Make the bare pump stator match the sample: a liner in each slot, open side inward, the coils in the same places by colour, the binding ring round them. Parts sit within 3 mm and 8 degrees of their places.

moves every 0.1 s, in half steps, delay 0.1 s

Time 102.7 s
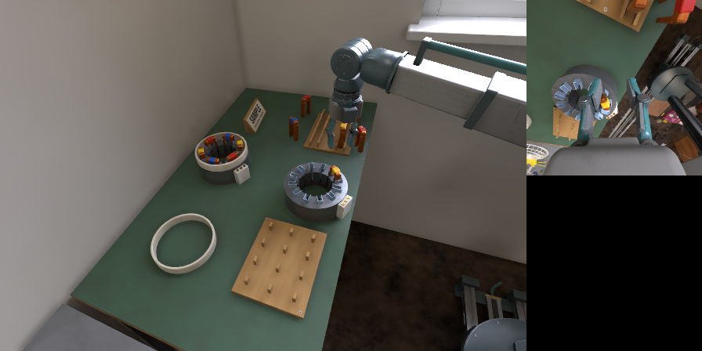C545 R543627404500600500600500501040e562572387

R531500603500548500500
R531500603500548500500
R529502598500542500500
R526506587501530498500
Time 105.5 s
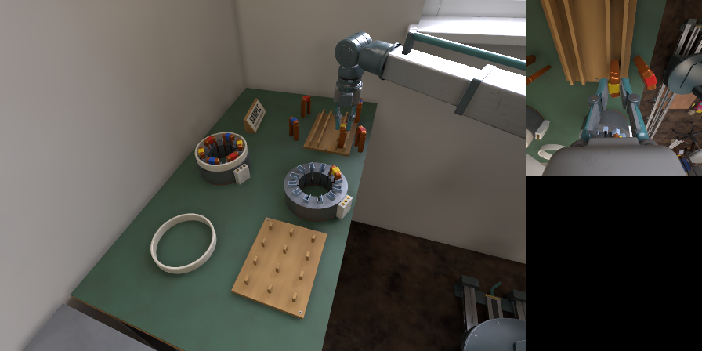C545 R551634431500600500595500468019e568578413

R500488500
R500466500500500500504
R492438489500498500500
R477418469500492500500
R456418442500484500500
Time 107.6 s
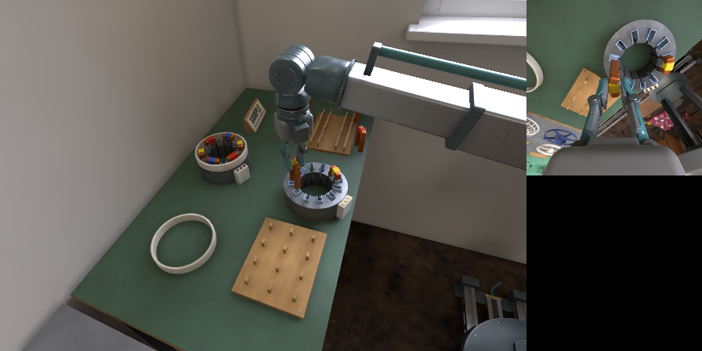C545 R508617375500600500595500531019e531564364

hold
R500504500
R500510500
R500516500
R500518500
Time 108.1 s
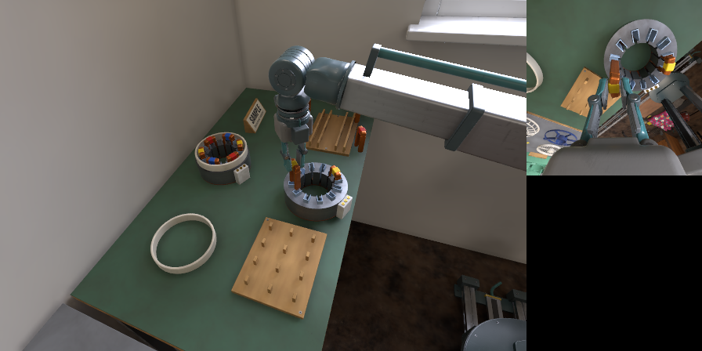C545 R508618375500600500595500530019e530564364

R500522500
R500526500
R500534500
R500540500
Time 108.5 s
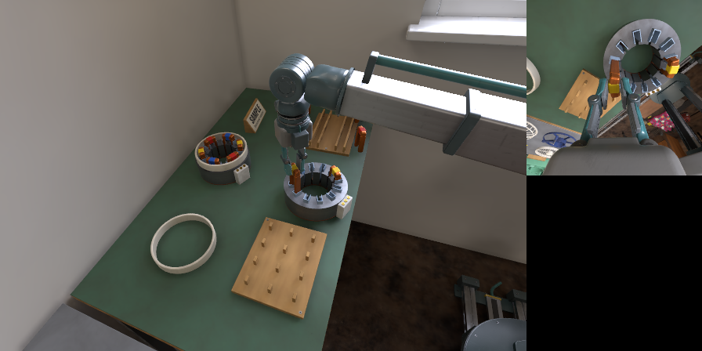C545 R508622375500600500595500530019e531568364

R500544500
R500544500
R500546500
R500544500
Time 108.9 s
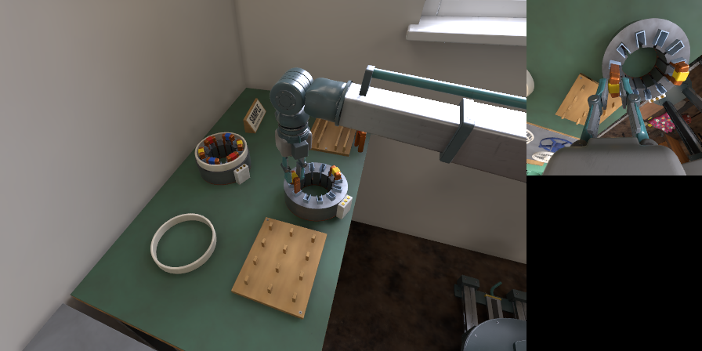C545 R508629375500600500595500530019e531573364

R502536501
R500524500
hold
R500506500
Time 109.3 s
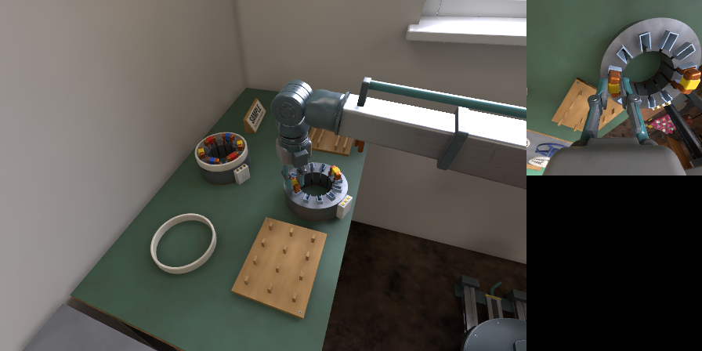C545 R508635375500600500595500530019e531579364

hold
hold
R500502500500500500521
hold
hold
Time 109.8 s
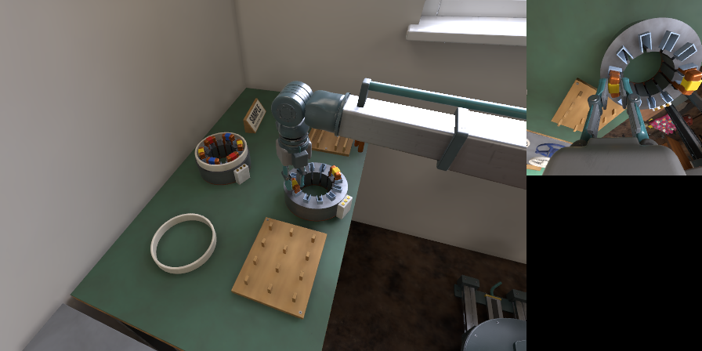C545 R508635375500600500595500530019e531580364

hold
hold
hold
R501488503
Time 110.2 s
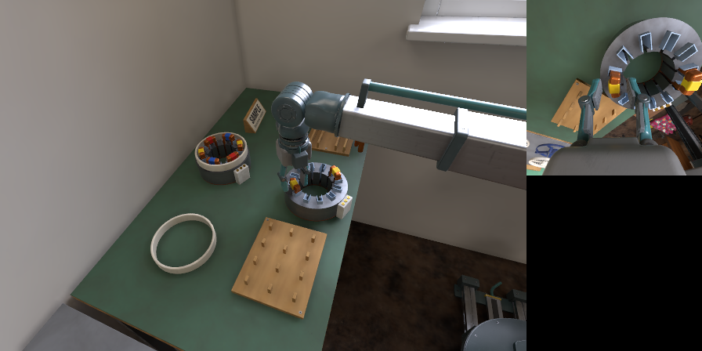C545 R508635375500600500595500530040e531580364

R500468504
R503456528500498500500
R504458562
R507470598500494500500
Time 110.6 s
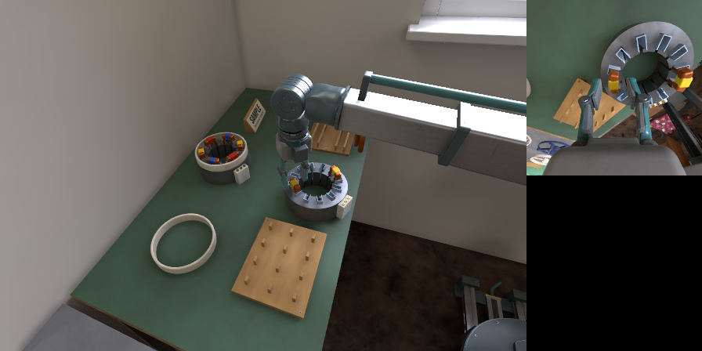C545 R509631377500600500595500531040e531577365

R509482623500492500500
R509492637500490500500
R511498642500490500500
R511500642500488500500
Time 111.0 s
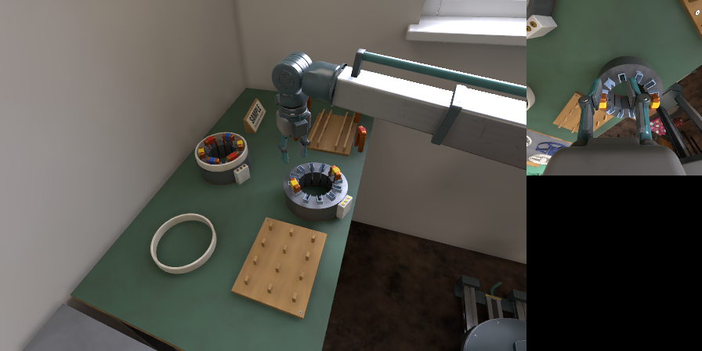C545 R510628396500600500594500535040e531573381

R511500642502488501500
R511500642502488501500
R511500642502490501500
R511502642500490500500
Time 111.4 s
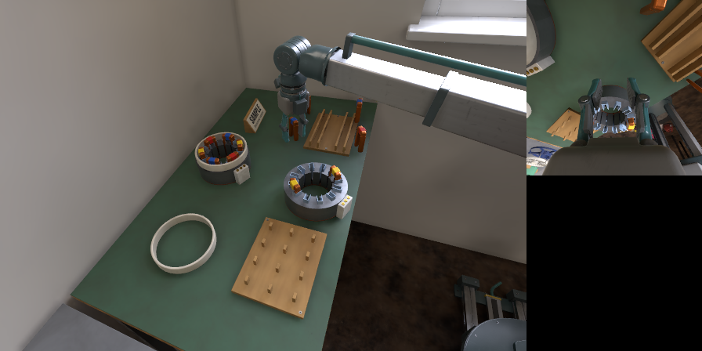C545 R512628419500600500591500541040e532573402

R509504641500490500500
R509508628
R508514605
R506514573503496499500
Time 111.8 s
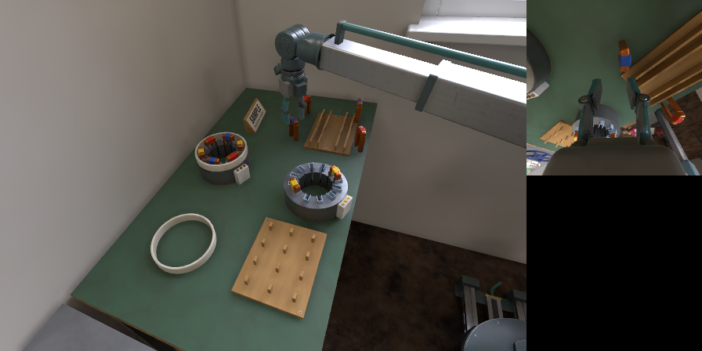C545 R513629441500600499589501545040e532573423

hold
hold
R500502504500500500500
hold
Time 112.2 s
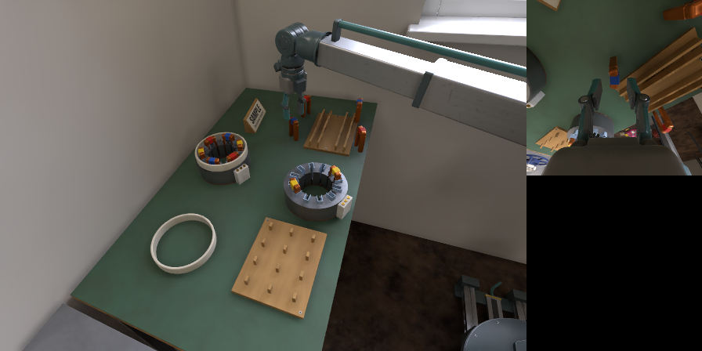C545 R514630448500600500588500547040e532575431

hold
R501512498
R501524498500502500500
R501534498
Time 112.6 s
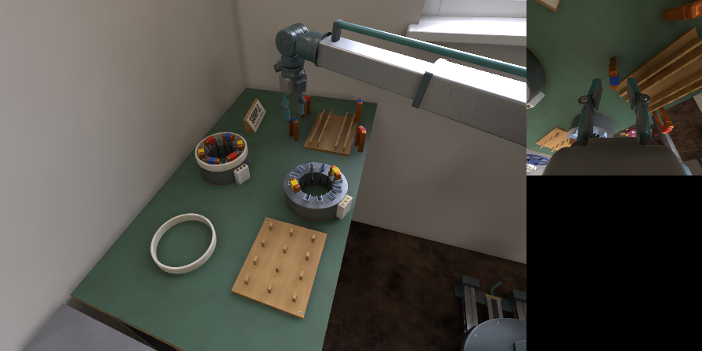C545 R514631448500600500589500546040e532575431

R499536497
R501526498
hold
R500504500
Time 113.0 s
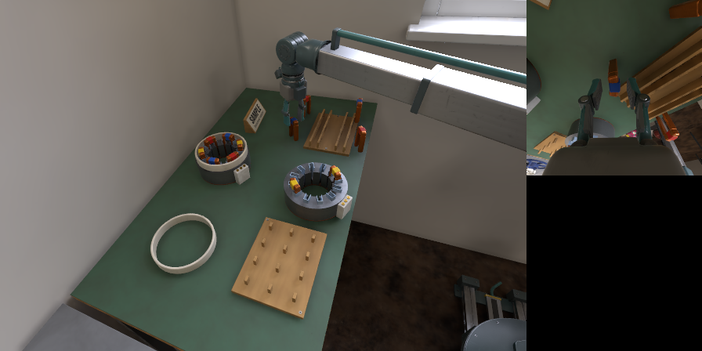C545 R514636448500600500589500546040e532580431

hold
hold
R500500500500500500472
hold
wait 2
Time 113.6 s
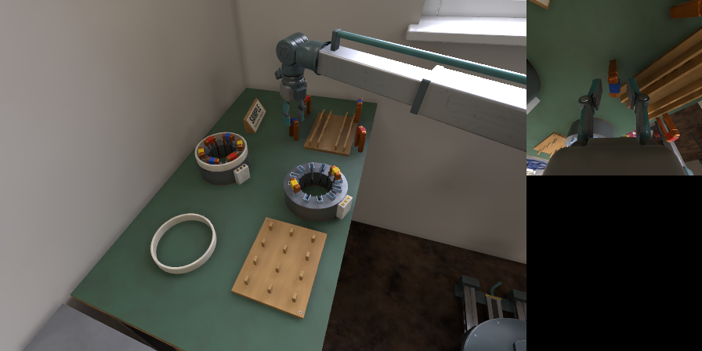C545 R514636448500600500589500546037e532580431

hold
hold
R500488500
R500466500
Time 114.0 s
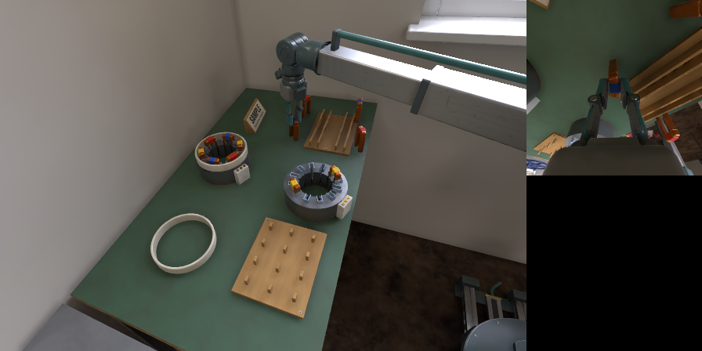C545 R514636448500600500589500546019e532580431

R502436490500494500504
R507410470500486500500
R513408440500470500500
R521420408500454500500
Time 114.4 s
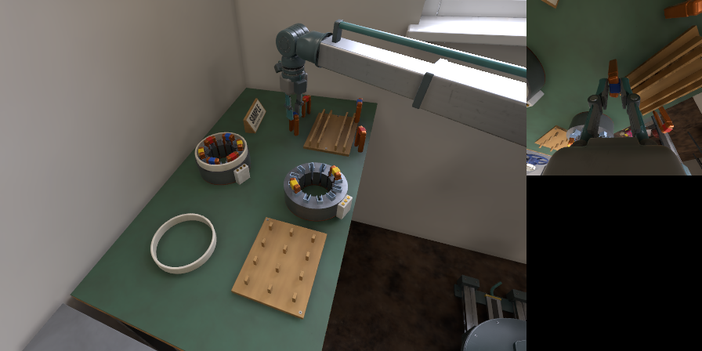C545 R514629447500600500588500548019e532573430

R526444384500440500500
R529464372500432500500
R531478367500430500500
R530488364500430500500
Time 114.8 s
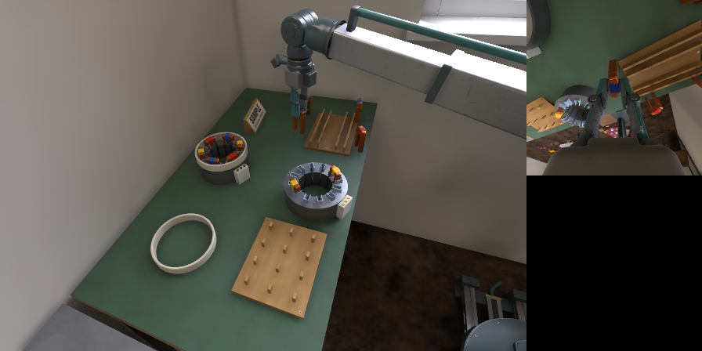C545 R518618430500600500570500571019e537564414

R530494364500432500500
R531496362500434500500
R529500377500444500500
R524504396498462499500
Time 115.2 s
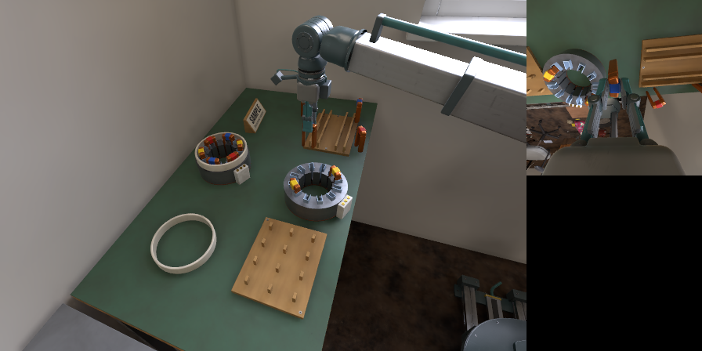C545 R523616408500600501538500593019e543563393

R516508428498480499500
R510506460
hold
hold
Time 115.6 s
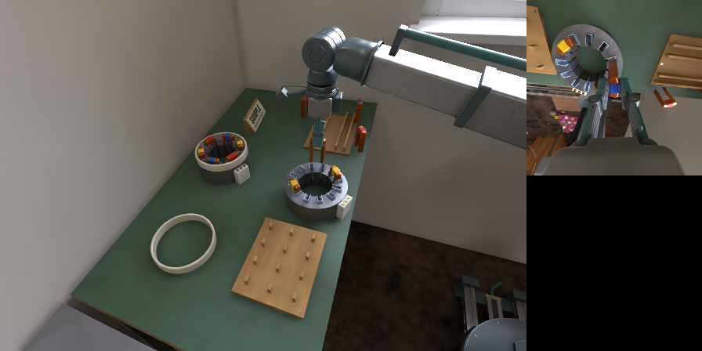C545 R526617394500600500522500598019e547564381

hold
hold
R500504500
R500510500
R500514500
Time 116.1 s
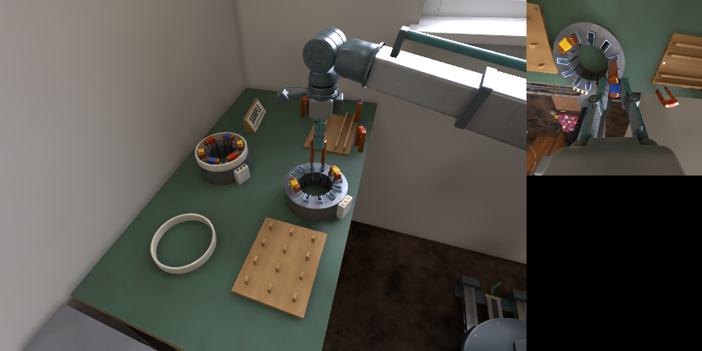C545 R526618394500600500522500598019e547564380

R500516500
R500520500
R500526500
R500534500
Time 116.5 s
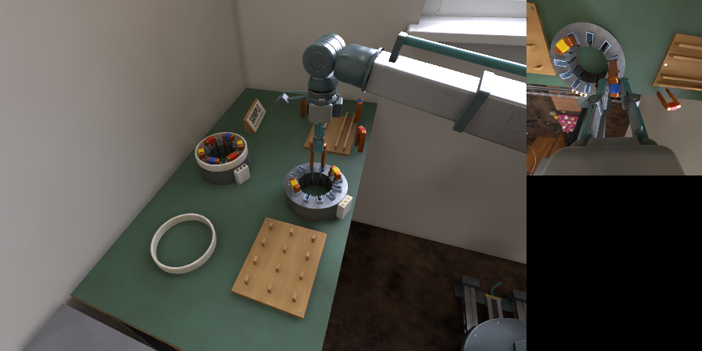C545 R526621394500600500522500598019e547567380

R500540500
R500544500
R500546500
R500546500
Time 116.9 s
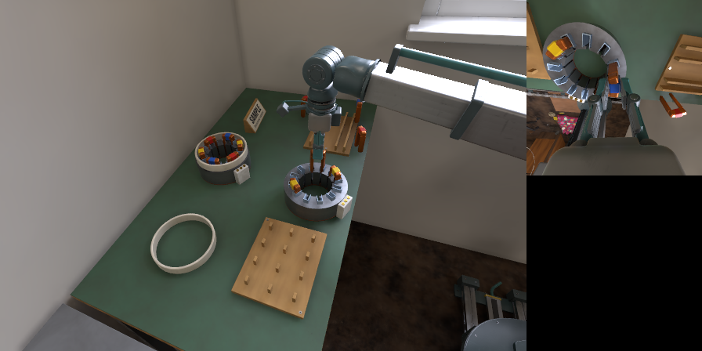C545 R526627394500600500522500598019e547572380

R500544500
R500536500
R500524500
hold
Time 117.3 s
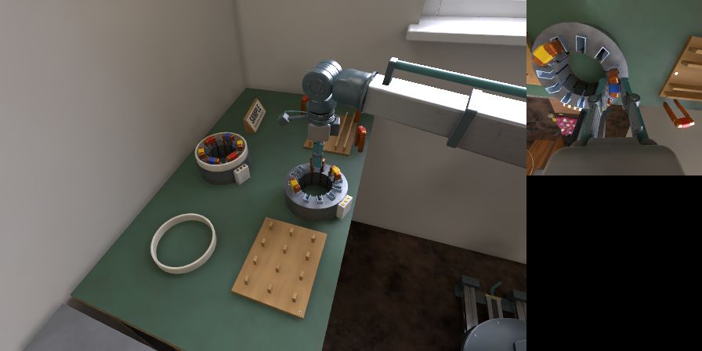C545 R526634394500600500522500598019e547578380

hold
hold
hold
R500500500500498500521
hold
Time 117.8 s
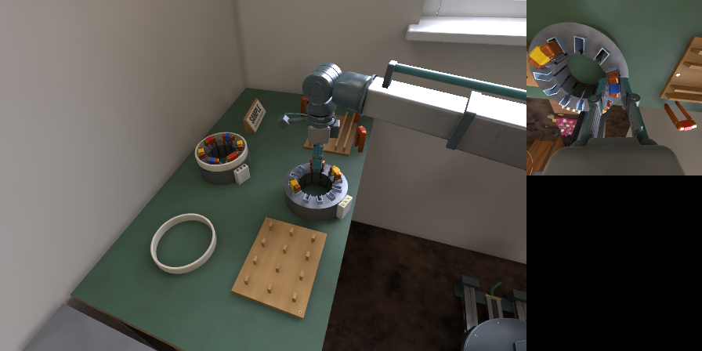C545 R526635394500600500522500598019e547580380

hold
R500500500500500500500
hold
hold
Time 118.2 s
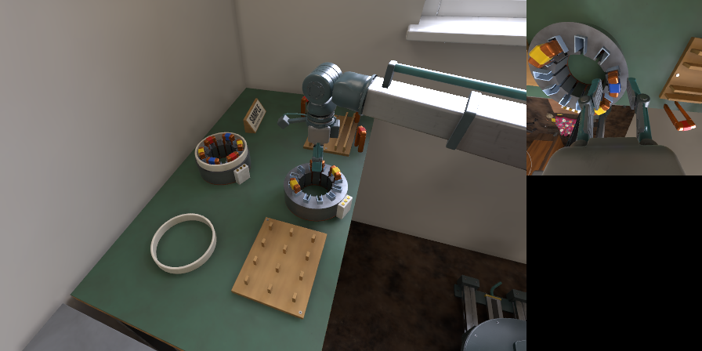C545 R526635394500600500521500598040e547580380

R502488501
R505464503500502500500
R519446516500514500500
R542438537500536500500
R564446556500558500500
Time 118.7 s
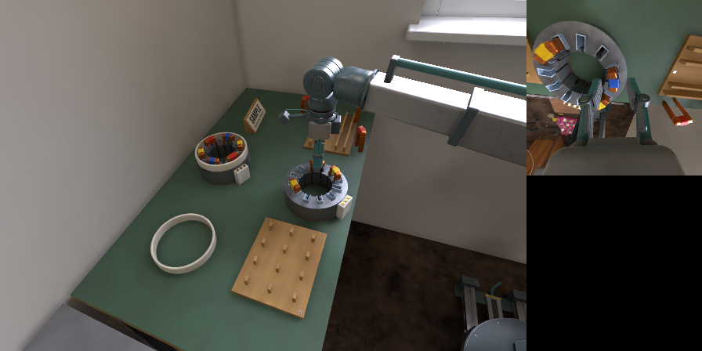C545 R527631394500600500523500597040e548576381

R580462570500574500500
R586478576500584500500
R590490577500588500500
R592498578500590500500
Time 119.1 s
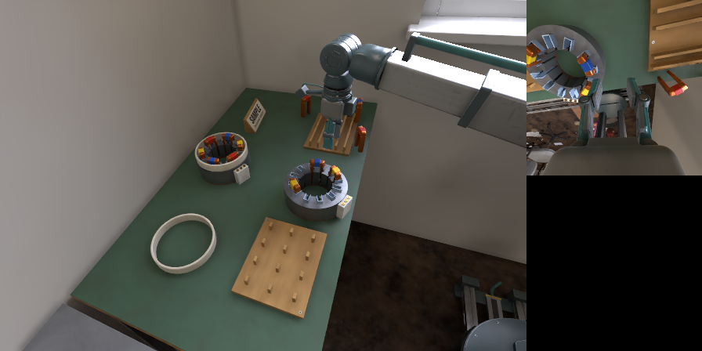C545 R538624404500600500556500583040e558570389

R590502577500588500500
R589508579500588500500
R591516580500586500500
R582526571501574498500
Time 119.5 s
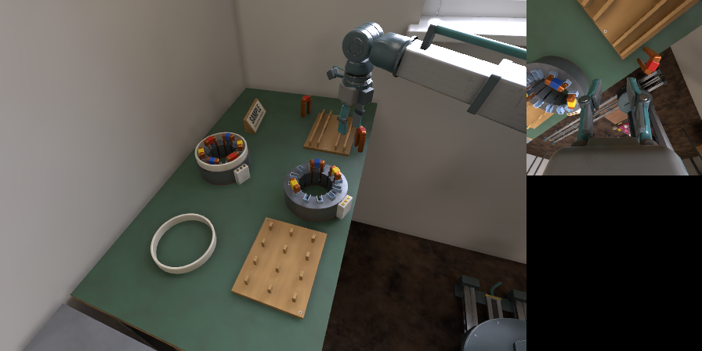C545 R552624417499600500589501546040e571570400

R564538556501552498500
R540536537501530498500
R520526518
hold
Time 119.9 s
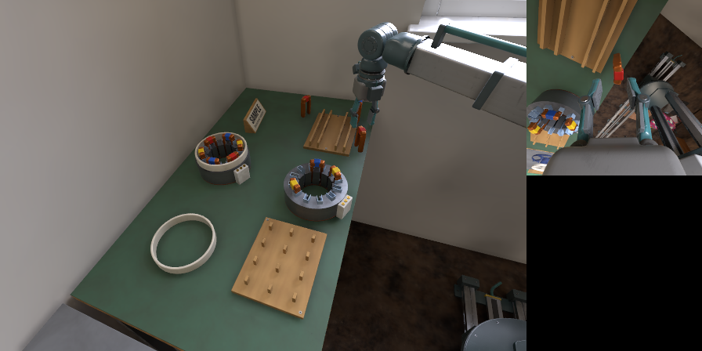C545 R564629427500600500599500514040e580574408

hold
hold
hold
R500512500500502500500
R499524497500504500500
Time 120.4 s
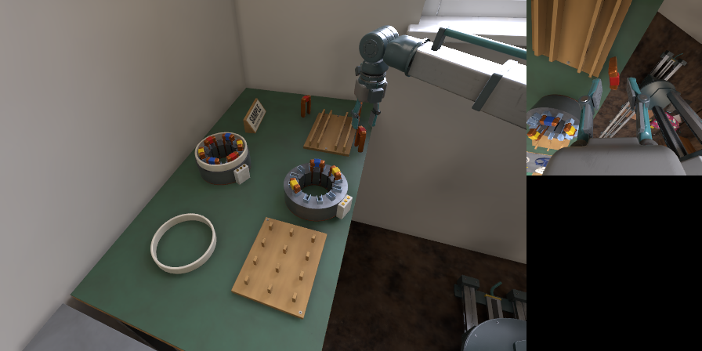C545 R565630428500600500599500512040e581576409

R499534497
R498532499
R500524500
hold
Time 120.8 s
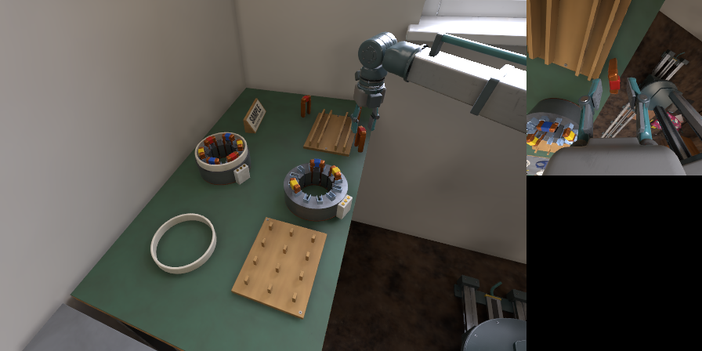C545 R565635428500600500600500510040e581579409

hold
hold
hold
R500500500500500500472
hold
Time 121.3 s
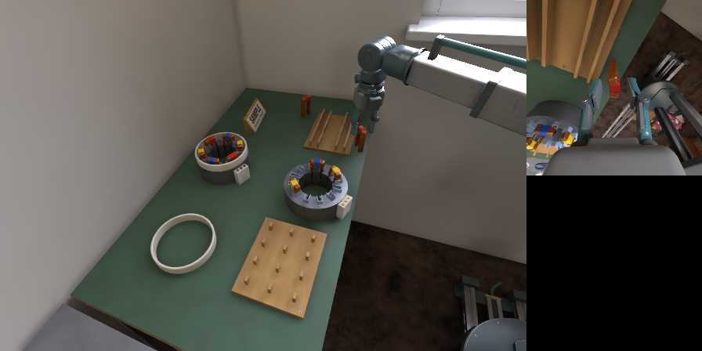C545 R565636428500600500600500510040e581581409

hold
hold
hold
hold
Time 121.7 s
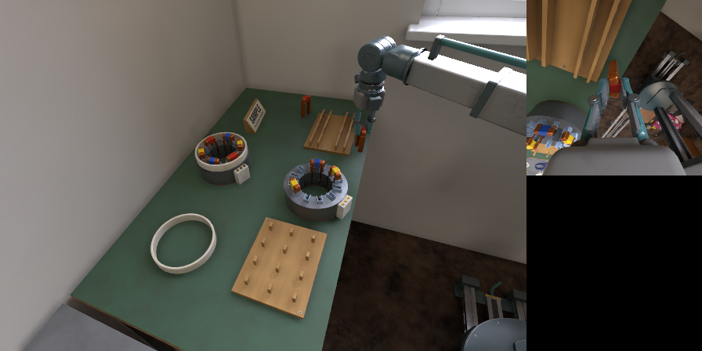C545 R565636428500600500600500510019e581581409

R500488500
R500466500
R496436494500504500504
R491408482500510500500
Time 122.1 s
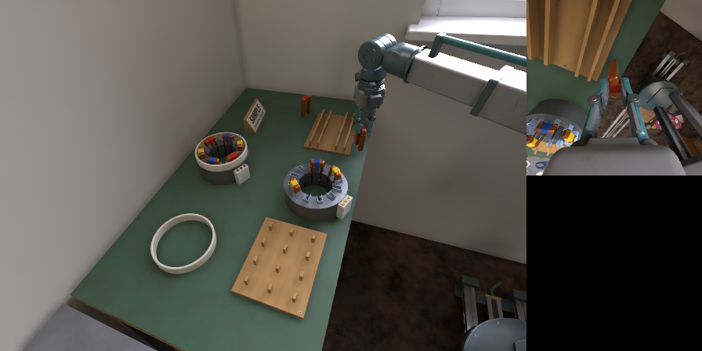C545 R565634428500600500600500510019e581579409

R480398462500518500500
R467404438500530500500
R457424418500538500500
R448444403500544500500
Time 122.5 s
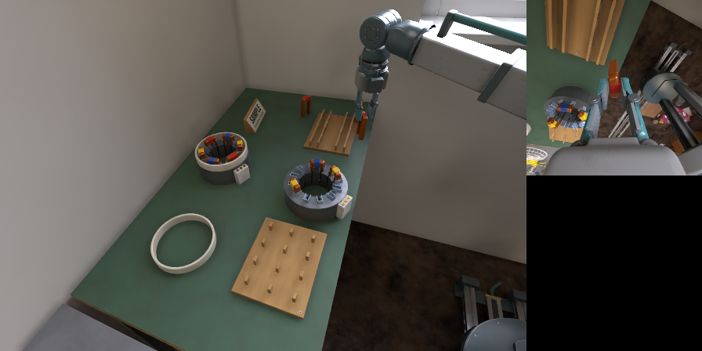C545 R561618421500600500600500498019e579567404

R445464395499546502500
R443476391499548502500
R443486390499548502500
R442494389500548500500
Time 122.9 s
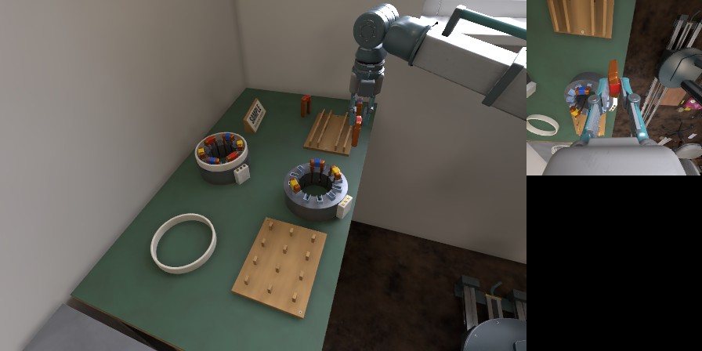C545 R552612405500600501596500473019e572560390

R442498389500546500500
R442498389499546502500
R442502389497546501500
R440506388497544501500
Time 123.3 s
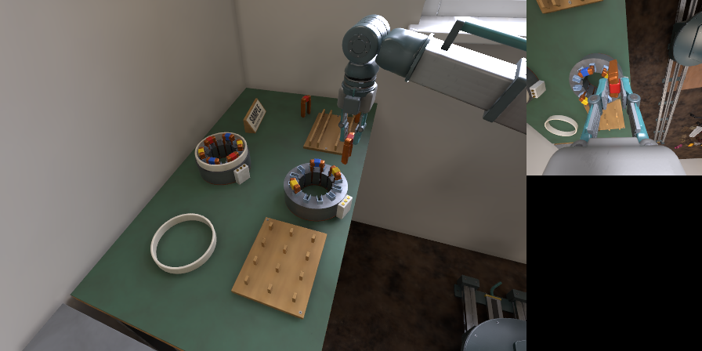C545 R543612387500600501586500449019e564560374

R445518399498534499500
R459530423500522500500
R476534451500512500500
R489524477
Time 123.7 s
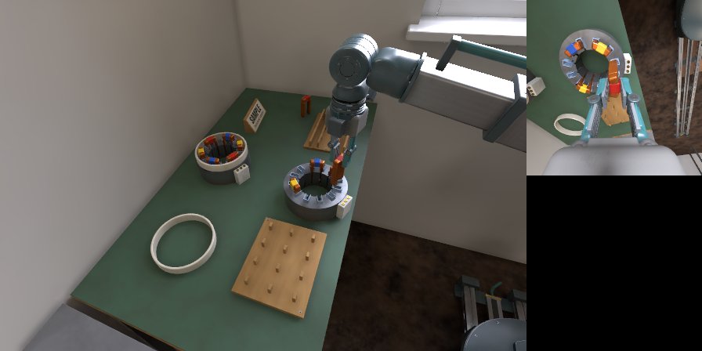C545 R535615371500600500575500434019e557562360

hold
hold
hold
R498504499
R498510499
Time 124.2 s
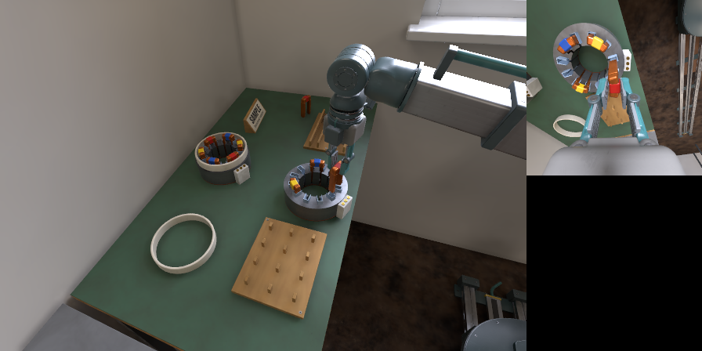C545 R534617369500600500574500433019e556564358

R498514499
R498518499
R501522498
R501526498
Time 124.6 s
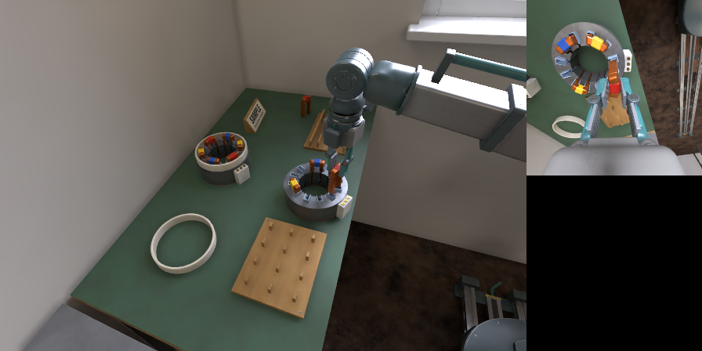C545 R534619369500600500574500433019e555566358

R500534500
R500538500
R500544500
R500546500
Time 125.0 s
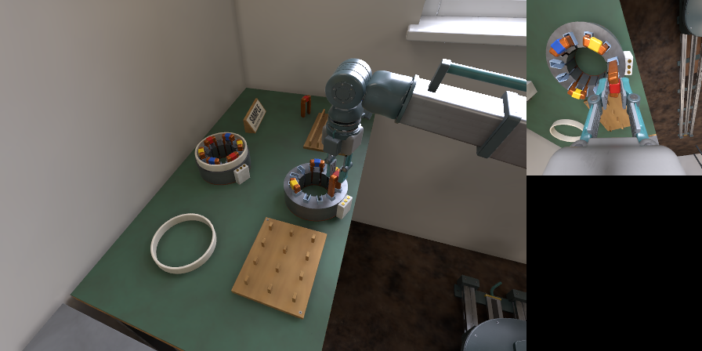C545 R534624369500600500574500433019e555571358

R500546500
R500544500
R500536500
R500524500
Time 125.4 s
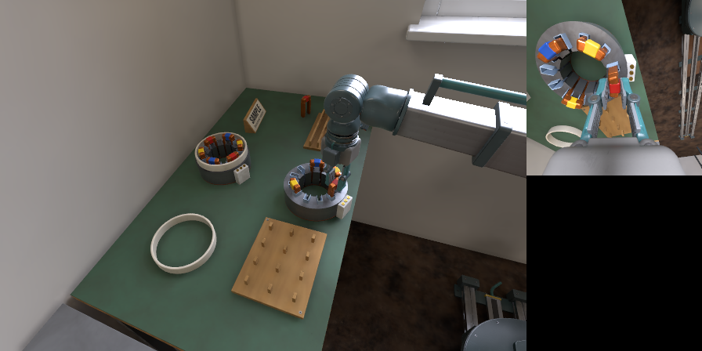C545 R533632369500600500574500433019e555577357

R500512500
hold
hold
hold
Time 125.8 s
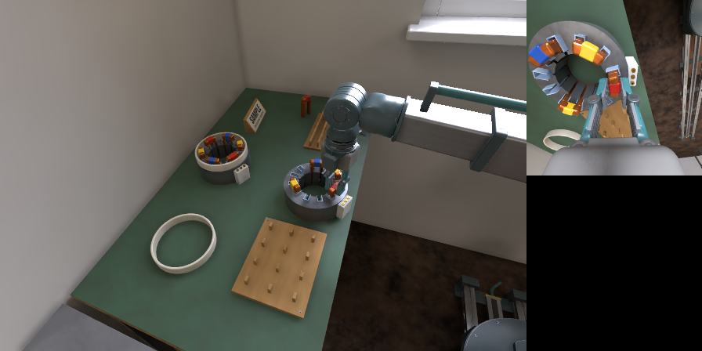C545 R533635369500600500574500433019e555580357

R500500500500500500521
hold
hold
hold
hold
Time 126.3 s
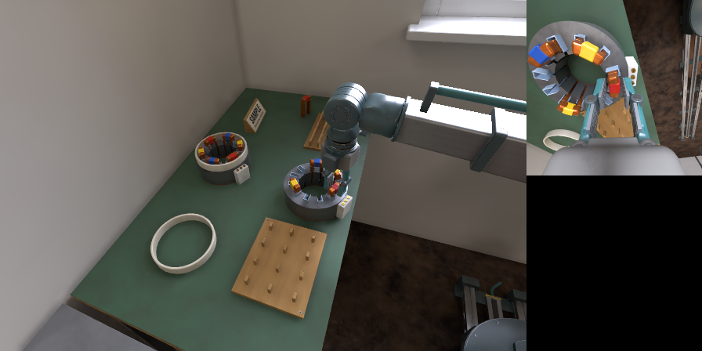C545 R533635369500600500574500433032e555580357

hold
R500498500
R500480504
R500460515
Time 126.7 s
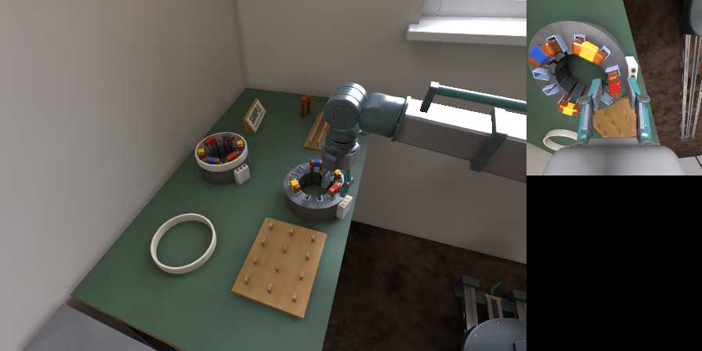C545 R533635369500600500574500433040e555580357

R497454549500502500500
R494462588
R494478621500504500500
R492490640500504500500
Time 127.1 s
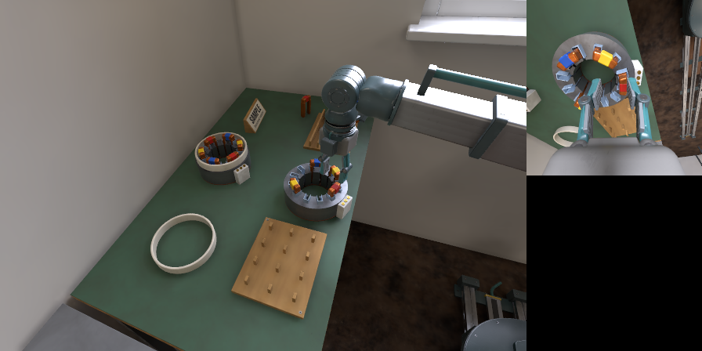C545 R533629378500600500574500432040e555575363

R493496647500506500500
R492498649500506500500
R492500649500508500500
R492500649502508501500
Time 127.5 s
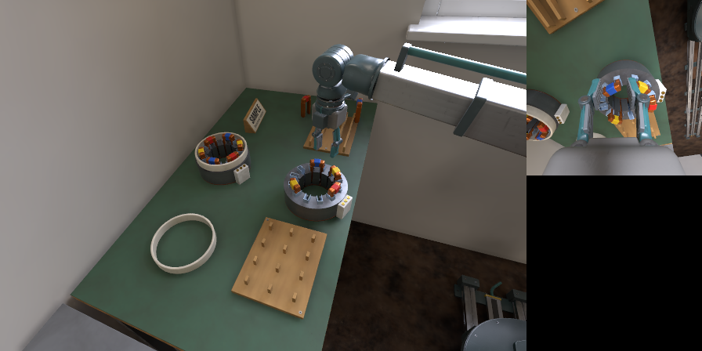C545 R532628401500600500572500430040e552573384

R492500649502508501500
R492500649502506501500
R491500648500506500500
R491500648500506500500
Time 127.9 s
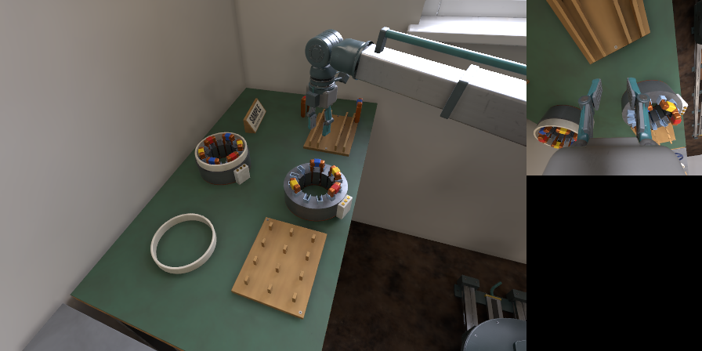C545 R530628425500600500569500427040e550573406

R492500649500508500500
R493498647502508501500
R493498647502508501500
R492500649
